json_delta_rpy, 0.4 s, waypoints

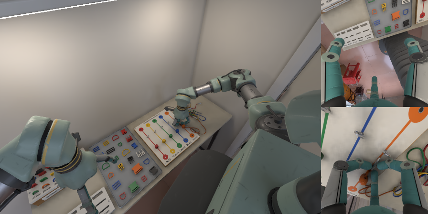R 420 -373 775, 0 0 -100, -12 -99 0, 15, tips 0 -16 132, 13 8 132, -13 8 132. L 405 171 1070, 0 0 -100, 0 -100 0, 142, tips 0 82 147, 71 -41 147, -71 -41 147. Base. Camera 159 149 1537, 43 -54 -73, -78 -62 -1

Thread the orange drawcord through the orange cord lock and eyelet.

{"right": {"position": {"x": -0.1, "y": 0.0, "z": -0.4}, "grip": 0.05, "thumb": {"thumb_x": 0.0, "thumb_y": 3.9, "thumb_z": 1.0}, "index": {"index_x": -4.0, "index_y": -2.0, "index_z": 1.0}, "middle": {"middle_x": 2.8, "middle_y": -2.0, "middle_z": 1.3}}, "left": {"position": {"x": -0.3, "y": -0.2, "z": -0.1}, "rotation": {"roll": -0.1, "pitch": -0.1, "yaw": 0.0}}, "base": {"forward": -0.2, "left": -0.1, "turn_left": 0.0}}
